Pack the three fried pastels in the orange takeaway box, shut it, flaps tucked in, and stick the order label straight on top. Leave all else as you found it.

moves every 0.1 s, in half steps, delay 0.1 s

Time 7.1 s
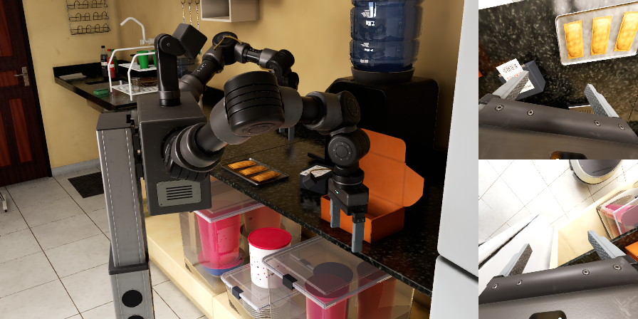C519 R556639500500600500479500598110e505552469 L542642715500600500479500598110e486557736

hold
R500496500 L500496500
R500486500e500486500 L500486500e500486500
R500472500e500472500 L500472500e500470500
R500458500e500458500 L500458500e500458500
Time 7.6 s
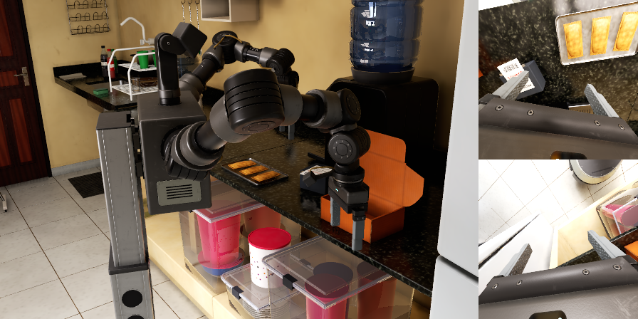C519 R556637500500600500479500598110e504551469 L542640715500600500479500598110e486556736

R498448499e497452501 L498448499e498454499
R498444499e497450503 L500444500e498452499
R499452502e499456502 L499452502e498454499
R500456500e500458500 L500456500e500456500
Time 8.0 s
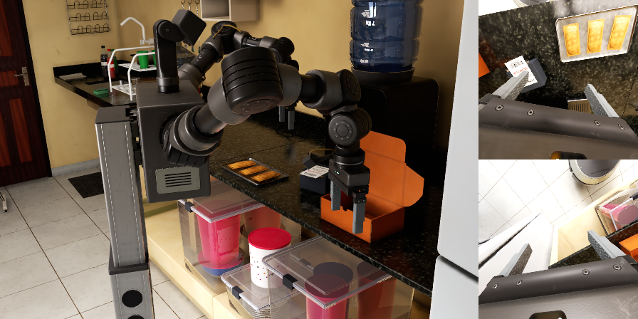C519 R556626500500600500479500598110e504541469 L542629715500600500479500598110e485547735

R500458500e500458500 L500458500e500458500
R500462500e500460500 L500462500e502460501
R500462500e502460501 L498462499e500460500
R500458500e500458500 L498458499e500458500
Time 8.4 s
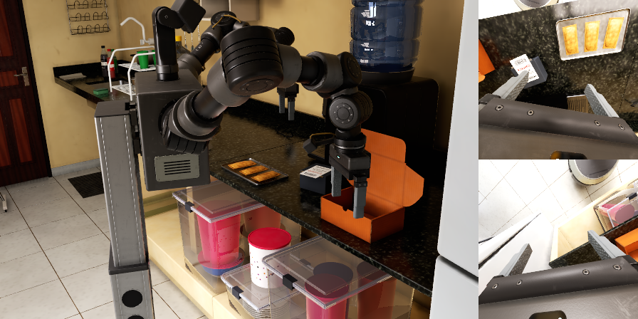C519 R556617500500600500479500598110e504532469 L542621715500600500479500598110e485538735

R500458500e500458500 L500456500e500458500
R500460500e500458500 L500458500e500460500
R498462499e500460500 L500462500e500460500
R500464500e501462498 L500464500e502462501
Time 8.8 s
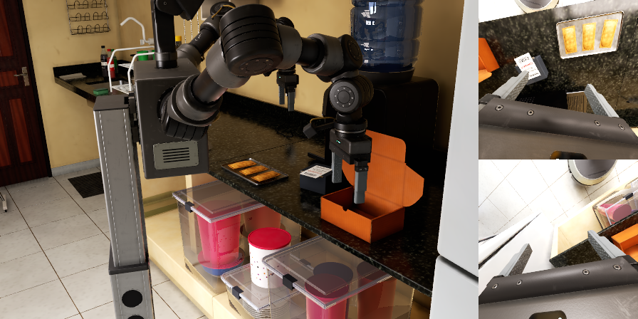C519 R556609500500600500479500598110e504524469 L542612715500600500479500598110e485529735

R500472500e504466495 L500472500e503466503
R499486502 L500486500e503482503
Le500494500
hold
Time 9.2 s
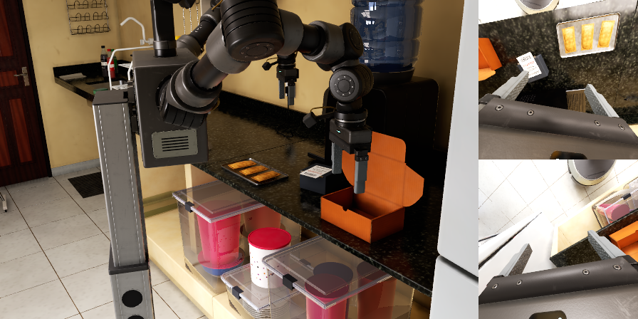C519 R555604500500600500479500598110e505517469 L542607715500600500479500598110e486522736

hold
hold
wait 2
R499498497
R498498495503498499500
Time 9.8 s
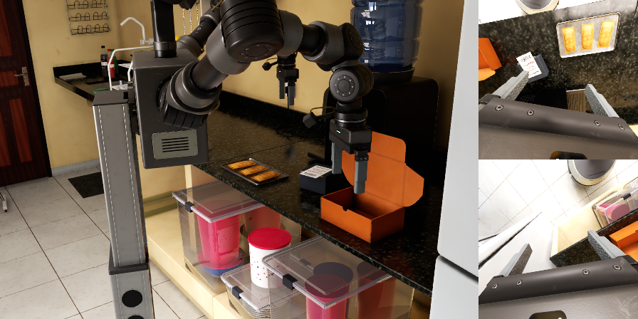C519 R556604500500600500479500598110e505517469 L542607715500600500479500598110e486522736

R497498492
R496498489503496497500
R493496486505494498500e480502487
R491496485508494497500e474504484
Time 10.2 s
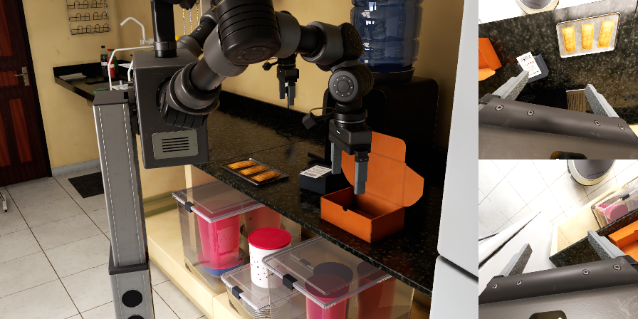C519 R555604498501600501478499597110e502519467 L542607715500600500479500598110e486522736

R491498485508492497500e472510479
R489500484509490495500e469518475
R488500482511488494500e464522473
R488502484513486495500e463528470
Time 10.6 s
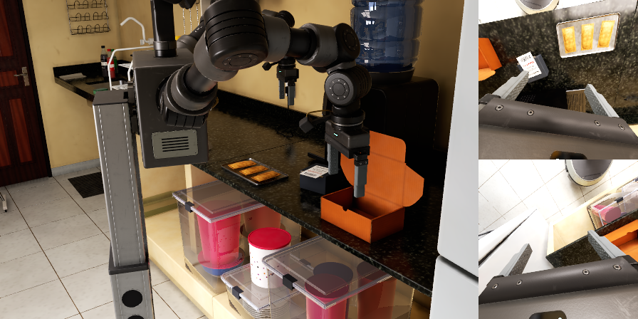C519 R553603495503600507472494596110e497521463 L542607715500600500479500598110e486522736

R487506485514484493500e465532471
R487510490515482491500e465536471
R489512495517480490500
R492514503518476488500
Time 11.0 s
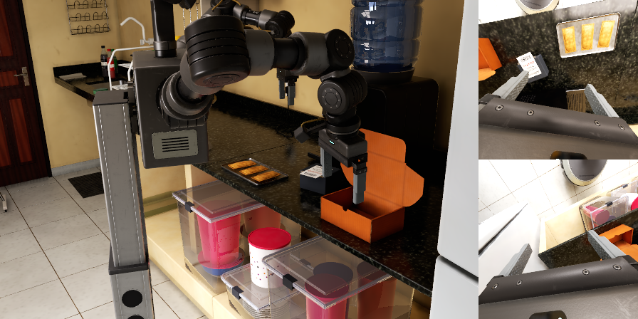C519 R551605492507598518461486591110e489527456 L542607715500600500479500598110e486522736

R494516508518472488500
R495518515519470487500
R500518524522468486500e486560478
R503518532522464481500e493566482
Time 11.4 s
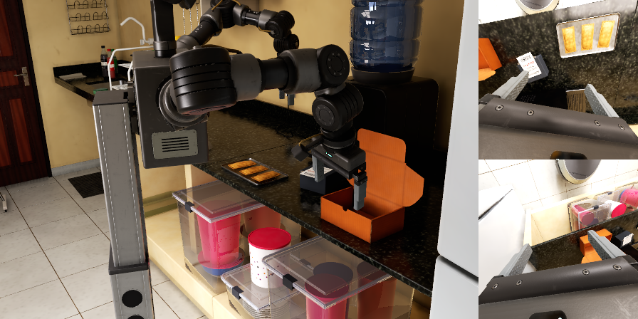C519 R549608494510594533443478579110e483539451 L542607715500600500479500598110e486522736

R508516541522462479500e502568486
R511514549521458477500e509566489
R514512557519456476500e520562494
R517506565518454473500e529560498
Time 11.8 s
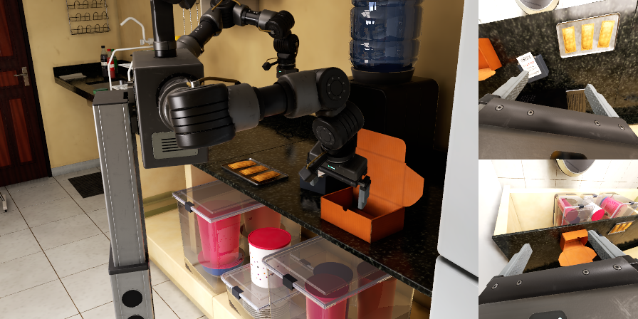C519 R551611501512585551420477556110e483552447 L542607715500600500479500598110e486522736

R518502569517452471500e538558504
R520496574518450469500
R520490574516450468500
R519484576513450466500e554534515
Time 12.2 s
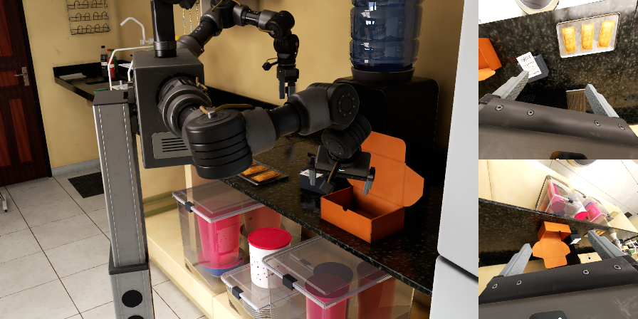C519 R555612516508576565403491522110e490564448 L542607715500600500479500598110e486522736

R518480578512450464500e556518521 Le501498498
R516474577510448463500e559506524
R513472574507450464500e561498525
R512468571505450463500e561490531
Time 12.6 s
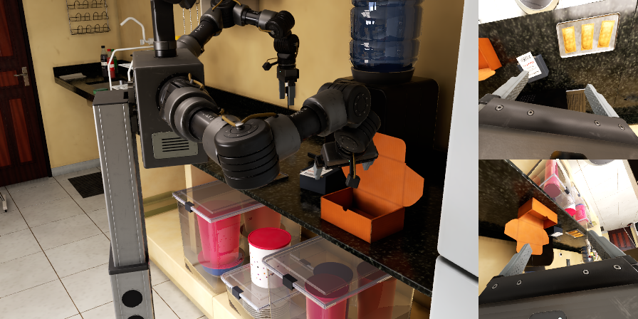C519 R558608532500569573402516486110e502569452 L542607715500600500479500598110e486522735

R510466566504450462500e561482529
R506464560503452464500e554472531
R504464554502456466500e547468532
R504464550500458465500e543464530
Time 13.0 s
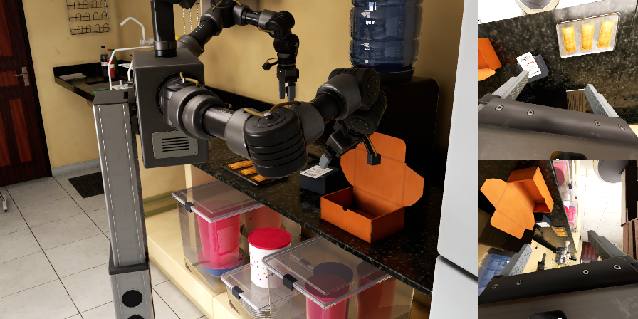C519 R561602545492568573421540454110e515566459 L542607715500600500479500598110e486522735

R503466543498460466500e539458530
R501468538497462468500e533454530
R500470530495466472500e525452527
R499470526494468473500e522452525
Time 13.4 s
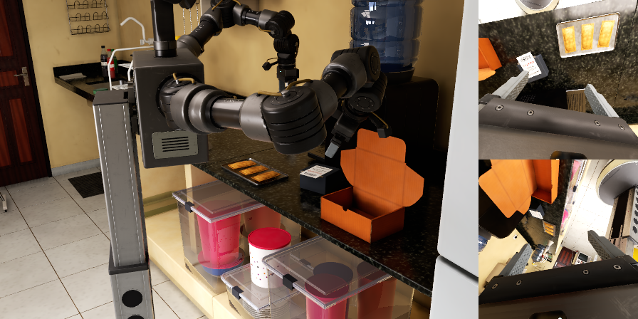C519 R561595555487571569450556434110e523557465 L542607715500600500479500598110e486522735

R499472522496470474500e517456525
R501476518495474478500e513456521
R501478513494476480500e509458519
R500478509495480482500e505462518
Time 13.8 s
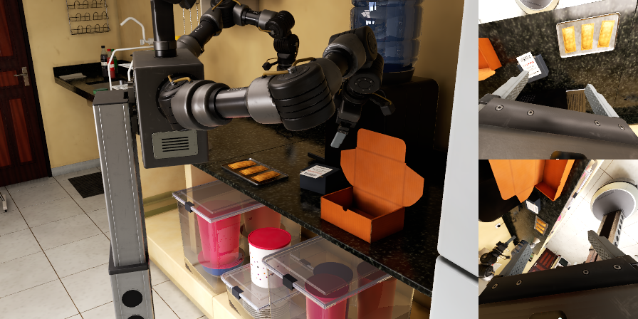C519 R561589559486576564476560424110e527548470 L542607715500600500479500598110e486522735

R499482506496484485500e502468514
R499484506497486488500e501472512
R500488504496488489500e502478510
R501492503497492492500e501484507
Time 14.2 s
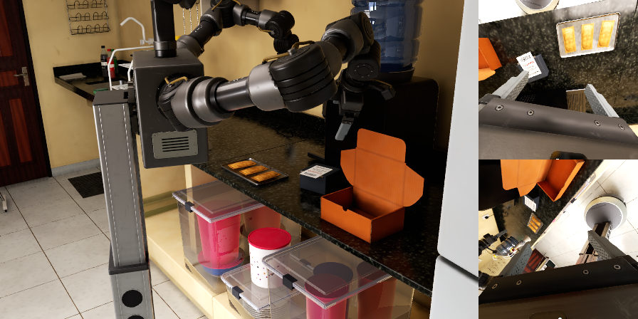C519 R561585561487580559493559419110e528541473 L542607715500600500479500598110e486522735

Re500490504
R500498500
hold
hold
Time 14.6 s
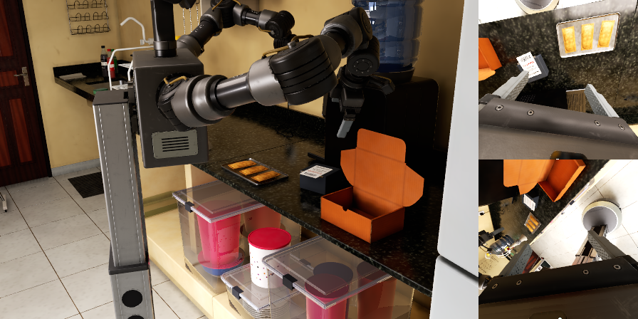C519 R562584562488581558498558418110e528538474 L542607715500600500479500598110e486522735

hold
B502500506
B506500519
B510500530
R503500508498498499500 L501504507 B510500530
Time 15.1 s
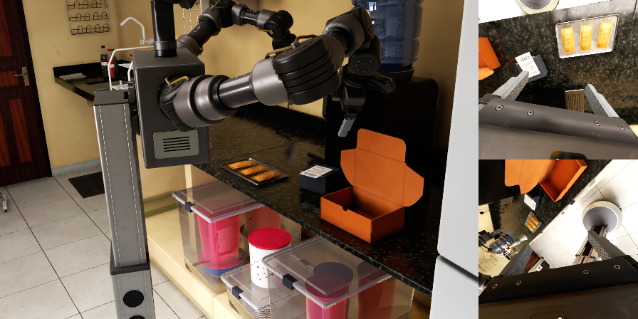C519 R563584564487581558500558419110e532538477 L540607717500600500477500597110e484522737

B506500518
R500500500500500500500 L500500500
hold
hold
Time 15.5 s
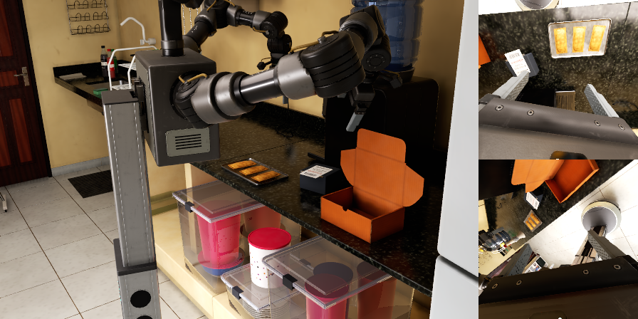C519 R569584575483581556505557418110e542538484 L537608726500600499471500596110e478522740

hold
hold
hold
hold
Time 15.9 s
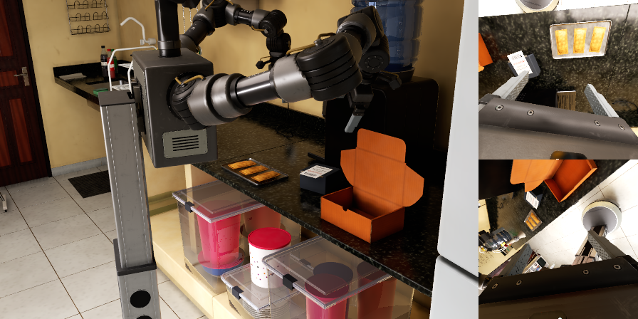C519 R568584572483581557505558419110e541538483 L536607724500600500472500596110e478522740

hold
R496498495
hold
R504508500499500497460 L498504499500506500460
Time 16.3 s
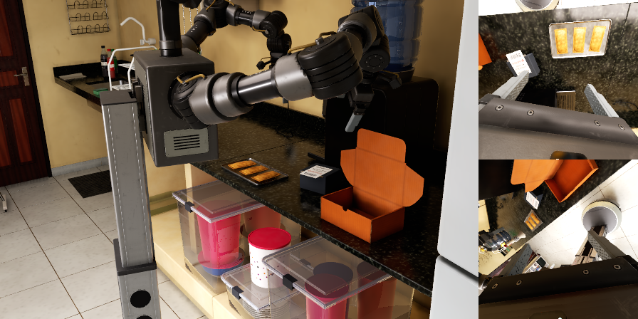C519 R568584573483581556505558418110e541538483 L536607725500600500472500596110e478522740

R516530509496496491460 L495520502503522499460
R528556515492494485460 L490538501505542498460
R540584522489492478460 L485554499509564496467
R551600523488490473460 L481564497512578495500e497538523
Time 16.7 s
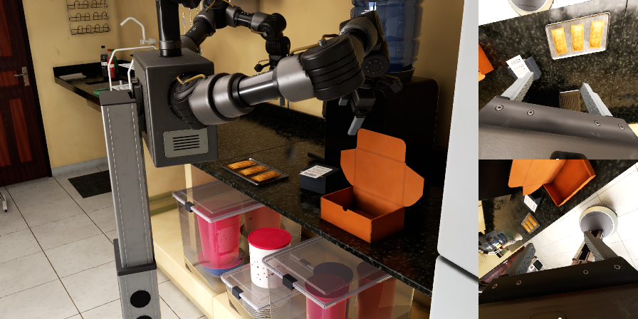C519 R571590574487583554510555417089e543539485 L535611724501600502487498599086e478523741

R556610523487488470466 L479568493512586495500
R556608523486490467500 L481568494511586497500e494552528
R555610525486490467500e537530545 L480568496513586498500e496552525
R555608525486490467500e536532547 L480568496514584499500e500554521
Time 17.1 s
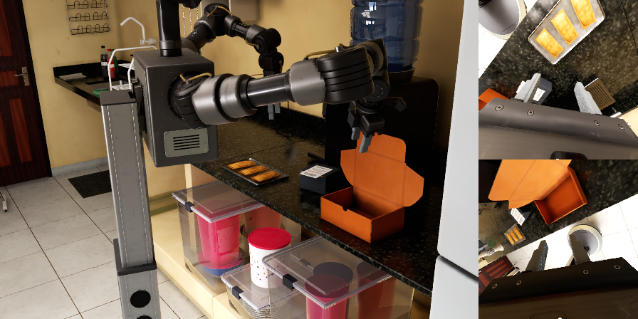C519 R582612579500589545527543414040e551545494 L531625723507599508544490589067e478532746

R555608525486488467500e536540551 L478568495516584500500e500556521
R557608524486488467500e535548553 L479568493518586501500e503552515
R557608524486490467500e532554554 L479568493520584502500e504556514
R557608524486490467500e530558557 L479568493521584503500e505560512
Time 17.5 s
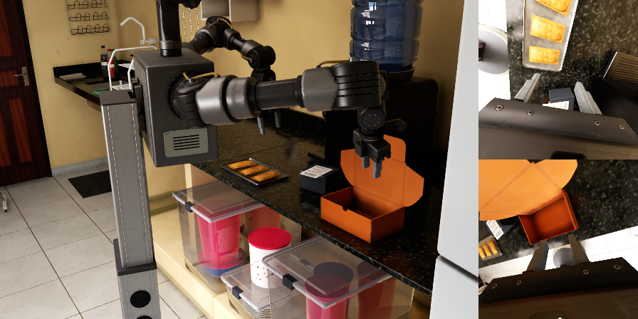C519 R593634584517592537542527413040e559553504 L527639722514598513587482546067e478543750

R558608527486488467500e527558563 L478572495523586503500
R554594527487490470500e523556563 L480572496523588503500e501568510
R544572524487492477500 L483572498524588506500e497570510
R530546516491496484500 L488570498524584506500
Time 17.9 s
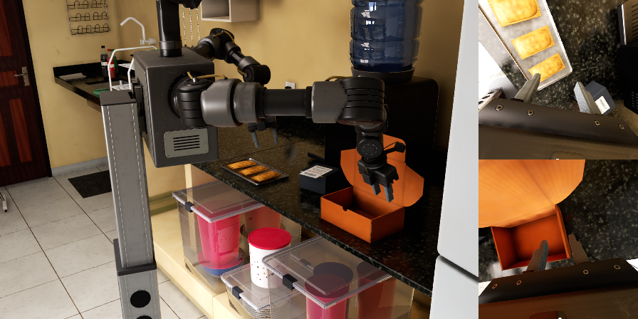C519 R605656589533590529553508415040e565564517 L523654721521596518597482484067e479556752

R514522508496498491500 L492566498527578505500
R504504500 L496558498525570504500e493562505
L499546497520556504500
L500534500514540503500
